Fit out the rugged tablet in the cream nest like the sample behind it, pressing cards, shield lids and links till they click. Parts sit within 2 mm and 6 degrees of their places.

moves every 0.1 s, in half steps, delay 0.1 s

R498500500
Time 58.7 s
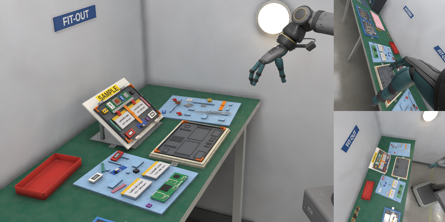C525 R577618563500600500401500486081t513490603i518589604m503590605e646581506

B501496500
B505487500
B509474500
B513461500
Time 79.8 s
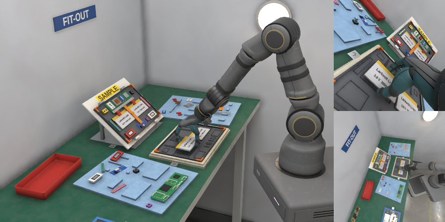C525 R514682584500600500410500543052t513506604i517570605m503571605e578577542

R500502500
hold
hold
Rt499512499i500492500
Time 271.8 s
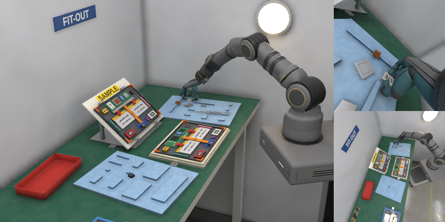C525 R521691698497600493410501544009t514523590i515554591m506536560e578609629

R498476491502504500500t500505498i500494498e493482482
R495466476502510500500t500506498m500500497e493464466
R488462447500522498500
R479462412500536498500
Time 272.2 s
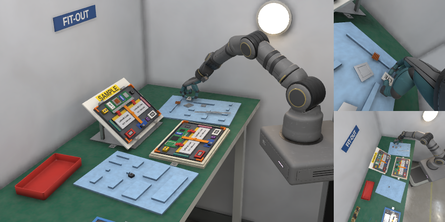C525 R520687696497600494411500546009t515523591i515553592m506536556e577606626

R473470380500548500500m500500498
R472482359500556500500
R471494353498560500500
R471500353498562498500m500501499e453486333
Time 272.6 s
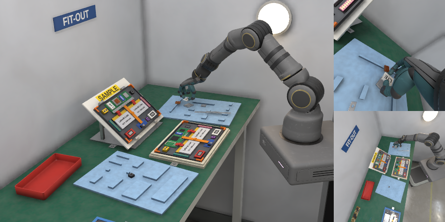C525 R516682678496600495427500568009t514523591i515553592m506537554e575593609

R469502353500562498500e448516314
R467500350500564498500
R466498348502564500500
R462492345502566500500
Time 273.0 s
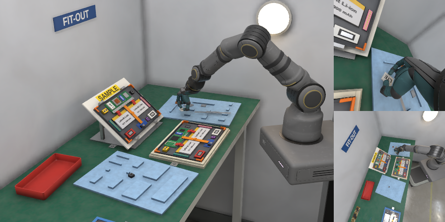C525 R511683651495600495458502591009t514523591i515553592m506537553e566593578

R463492343504566501500
R463496341502568498500
R467500344502566498500
R468500355500562498500
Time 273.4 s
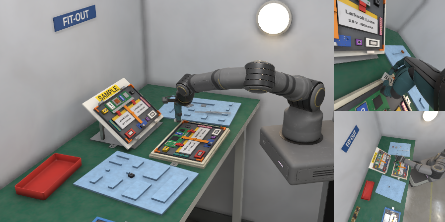C525 R505681623492600499497501600009t514523591i515553592m506537553e566612546

R474502370500554498500
R479510396501544496500
R483518421501534496500
R488522449498524498500
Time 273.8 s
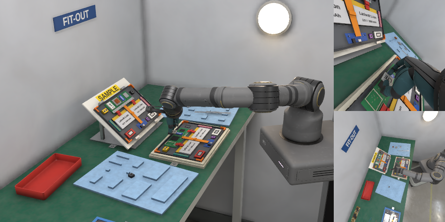C525 R499682600492600502531500595009t514523591i515553592m506537553e567623539

R492520468498514500500
R495514483498508500500
R498508491
R499504496
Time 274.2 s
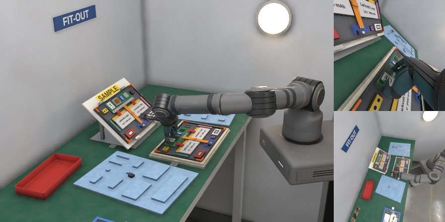C525 R498685592493600503542500591009t514523591i515553592m506537553e565627540

hold
hold
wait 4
R501500504
hold
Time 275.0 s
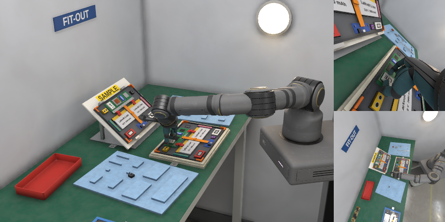C525 R498686591494600503542500591009t514523591i515553592m506537553e565627540

hold
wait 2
R498498500500502500500
hold
R498502502502502500500
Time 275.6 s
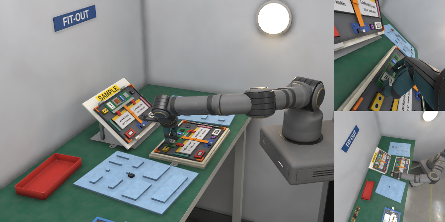C525 R498686592494600503543500590009t514523591i515553592m506537553e565627540

R500508502
R500512502
R500510500e498514498
hold
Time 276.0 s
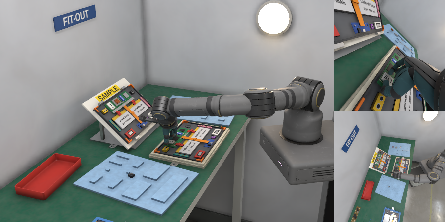C525 R498687592494600504543499590009t514523591i515553592m506537553e565628540

R500500500
hold
hold
R500502502
R500504502
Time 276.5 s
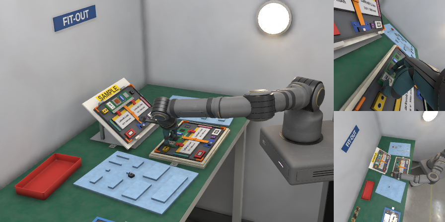C525 R498687592493600504543500590009t514523591i515553592m506537553e565629540

R500506502
hold
R500500502
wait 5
R500506500t501508497i501493497
R500512500t502514493i502487493m500500501
R500518500t503520489i504482489
R500524502t503521489
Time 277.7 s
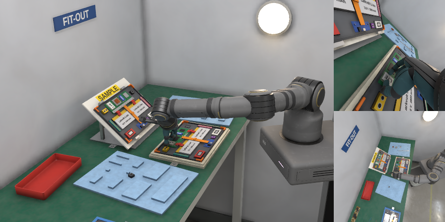C525 R498687592493600504543499590009t514523591i515553592m506537553e565629540

R500530502m500500499
R498534502t502520490i504481489
R498534502
hold
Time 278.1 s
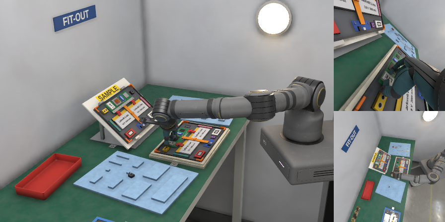C525 R498688591493600504543500590010t515523590i515554590m506537553e565629540

R498524502
R498514502
R498506502
R498498502
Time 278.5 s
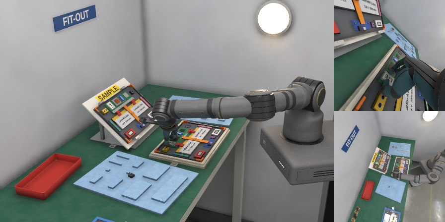C525 R498688591493600504543500590010t515523590i515554591m506537553e565629540

hold
hold
R500500502
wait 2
R498500502t501516492i503485492
R498498502t500506498i501495498
Rt500499500i500501500
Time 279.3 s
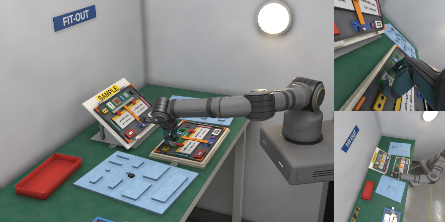C525 R498688592493600504543500590009t515523591i515553592m506537553e565629540

R500496502t500498500
R500488502t500497500i500502500
R501482504t499496500i499506500m500500502
R505474517498496500500t499491500i499510499m500500505
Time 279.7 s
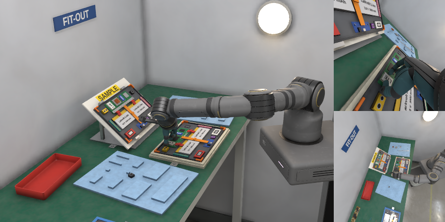C525 R497686592493600504543500590012t515521591i515554592m506537553e565628540

R509472537498490500500t499494500m500498506
R516478573500478500500i499505500m500499506
R523490607500466500500t500500499m500500505e505472503
R532498635500458500500e497470514
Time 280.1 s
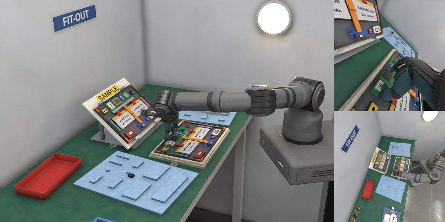C525 R499682597493600502538500592022t514515591i514563591m506536559e566625540

R535500650500454500500
R535500656502452500500
R537498659502450500500
R537500657502450500500
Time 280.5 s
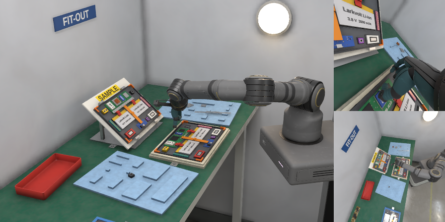C525 R504682622493600500512501599023t514515590i513564592m506537562e564617545

R537500659500450500500
R535500658500450500500
R535500656500452502500
R532500645502454502500
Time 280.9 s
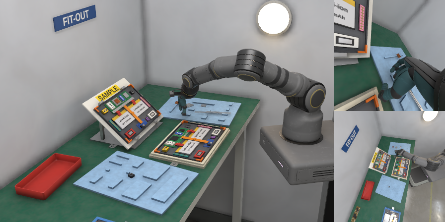C525 R511683650494600497481501598023t514515590i513564592m506537562e561603567

R528502632502460502500
R521510608502466502500
R517520585502474502500
R511522557502482502500
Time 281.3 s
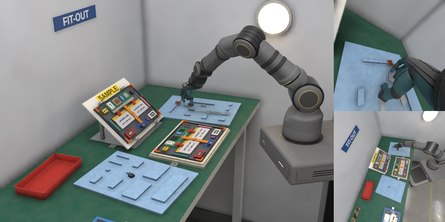C525 R517684674495600496456501590023t514515590i513564592m506537562e567595597

R507518536502490502500
R502512519500494502500
R502508511
hold
